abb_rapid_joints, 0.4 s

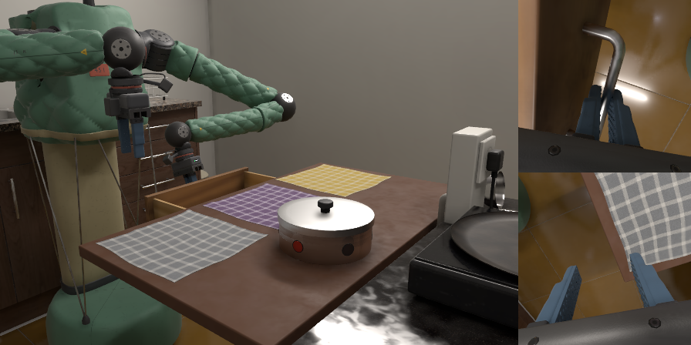R joints 83 58 -81 112 87 -94 -27, 720 -300 954, 0 0 -100, 99 -15 0, 55. L joints 57 44 -101 140 29 -91 10, 440 97 695, 34 0 -94, -94 0 -34, 10. Torso joints 620. Base. Camera 1535 -809 1146, -64 72 -26, 75 66 -2
T_ROB_R: MoveAbsJ [82.8,57.8,-81.2,112.3,87.1,-93.8,-27.4], vmax, fine, tool0;
T_ROB_R: g_MoveTo 54.6;
T_ROB_L: MoveAbsJ [57.2,44.3,-100.9,140.2,29.0,-90.6,9.5], vmax, fine, tool0;
T_ROB_L: g_MoveTo 9.7;
Set_torso [620.1];
Set_base [0.0,0.0,0.0];

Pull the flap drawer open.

T_ROB_L: MoveAbsJ [56.8,44.2,-101.3,141.1,29.8,-91.4,9.3], vmax, fine, tool0;
T_ROB_L: g_MoveTo 0.0;
Set_base [0.1,-0.1,0.0];
